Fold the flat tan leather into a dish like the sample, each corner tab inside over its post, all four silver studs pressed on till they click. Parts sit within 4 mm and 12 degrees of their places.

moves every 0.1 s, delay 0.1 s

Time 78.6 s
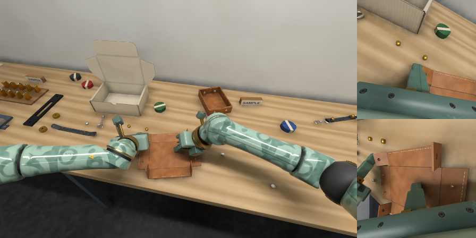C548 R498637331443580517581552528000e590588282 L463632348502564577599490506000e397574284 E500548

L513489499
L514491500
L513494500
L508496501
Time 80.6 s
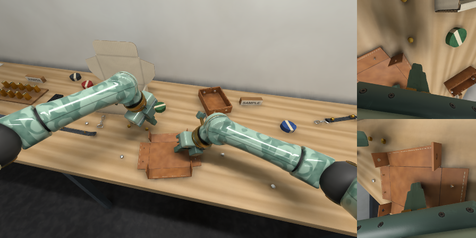C548 R498637331443580517581552528000e590588282 L479622355534593516542470586000e410569295 E500548

L512500504479482481500
L514504504480482481500
L514509504481483482500
L514516502482484483500
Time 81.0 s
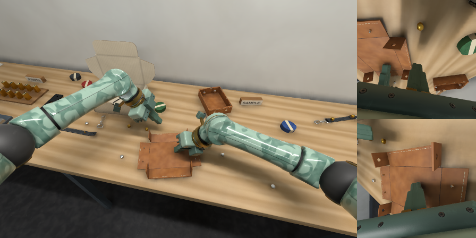C548 R498637331443580517581552528000e590588282 L484624357556583501512491599000e416573295 E500548

L514522501484485484500
L511521501487489488500
L508515501492493492500
L504507501497497497500
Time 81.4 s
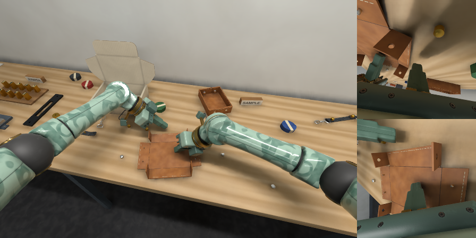C548 R498637331443580516581552528000e590588282 L489631357571571497495510599000e423579294 E500548

L501502500499499499500
hold
hold
L500504500
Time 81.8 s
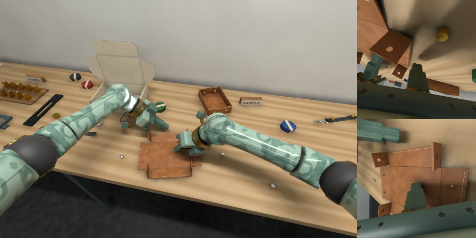C548 R498637331443580517581552528000e590588282 L489632357571570497494511599000e423579294 E500548

L501508499500499501500
L502510497
L501510497
L501507497
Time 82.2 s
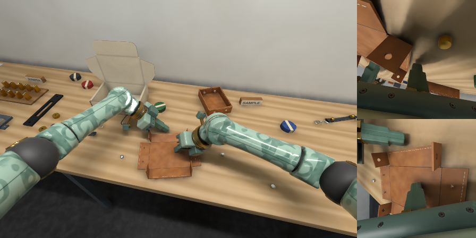C548 R498637331443580517581552528000e590588282 L490636356571571497493511599000e424580293 E500548

L500502496
L501500494
L501498492
L501494492e488497498
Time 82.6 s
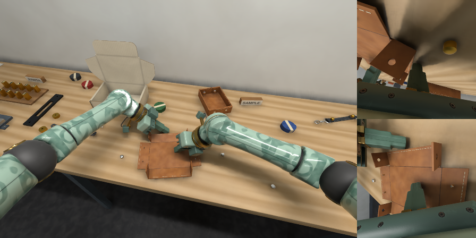C548 R498637331443580516581552528000e590588282 L490635354571571498493510599000e421581292 E500548

L500490492
R501507500 L501489488
L501490485
L502493483
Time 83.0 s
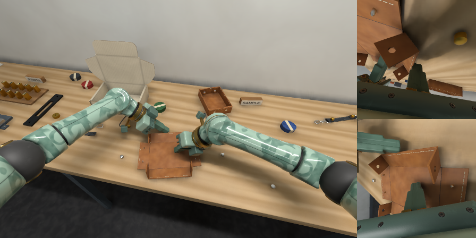C548 R498637331443580516581552528000e590588282 L490631351571571498493510599000e415580291 E500548

L502495484
L501496488
L500497492
L500497498
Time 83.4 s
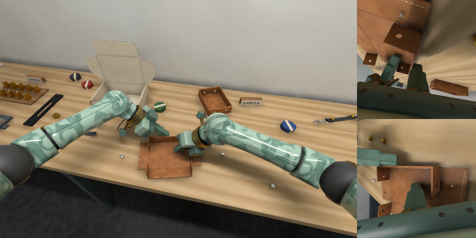C548 R498637331443580517581552528000e590588282 L491629345571571498493510599000e411580289 E500548

L499495503
L497489504
L494485502501500500500
L494484490502500500500
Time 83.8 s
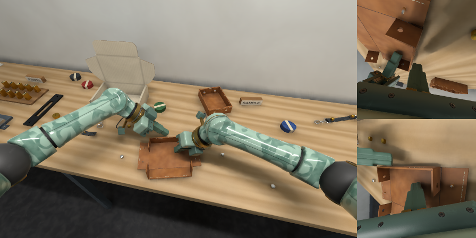C548 R498637331443580516581552528000e590588282 L489625346571571498493510599000e409578289 E500548

L495488476503500500500
L499496461505500500500
L503501453506500500500
L505504448506500500500
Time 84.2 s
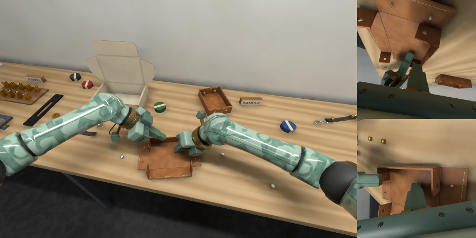C548 R498637331443580517581552528000e590588282 L489622332570571503493503600000e398579281 E500548

L505504447507501500500
L505505447507501499500
L505506451506500499500
L507511460504500500500
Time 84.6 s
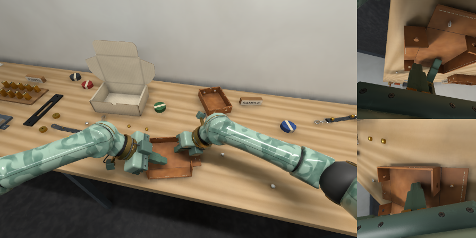C548 R498637331443580517581552528000e590588282 L490625310570571510493493599000e389582269 E500548

L508515471503501500500
L508515484
L506513493
L503508498500500500500
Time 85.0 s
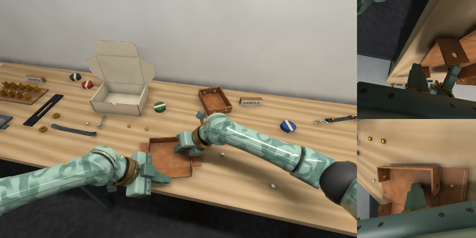C548 R498637331443580517581552528000e590588282 L493630301570570512494490599000e390587265 E500548

hold
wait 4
L500500501
L500500502
hold
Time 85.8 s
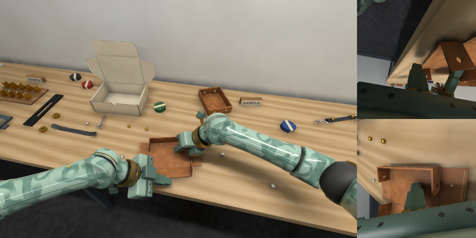C548 R498637331443580517581552528000e590588282 L494631301570570512493490599000e390587265 E500548

hold
L500500500
hold
L499504500
L498508500
L498511501
